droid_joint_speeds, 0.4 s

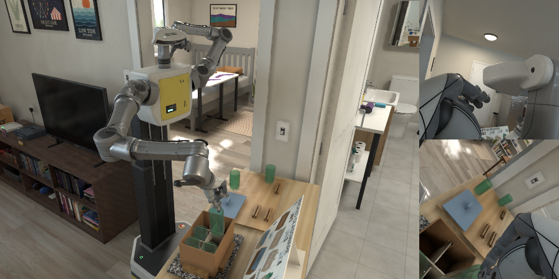R joints 51 63 -44 84 112 -74 -91, 669 -345 228, 28 7 -96, -30 95 -2, 0, tips 17 43 134, 18 56 135, 7 48 68, -11 46 61. L joints 54 120 74 139 -43 71 -52, 51 90 679, 36 -80 -48, -88 -11 -47, 104, tips 9 10 133, 25 -112 135, 6 -113 135, -11 -113 131. Torso joints 923. Camera 1195 -1059 904, -57 71 -41, 78 62 0

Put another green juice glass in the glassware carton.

[-0.09, -0.10, -0.03, -0.10, -0.08, 0.05, -0.09, 1.00, 0.000, 0.000, 0.000, 0.000, 0.000, 0.000, 0.000, 0.000, 0.000, 0.000, 0.000, 0.000, 0.01, 0.01, 0.01, -0.01, 0.01, 0.00, 0.00, 0.00, 0.000, 0.000, 0.000, 0.000, 0.000, 0.000, 0.000, 0.000, 0.000, 0.000, 0.000, 0.000, 0.000]
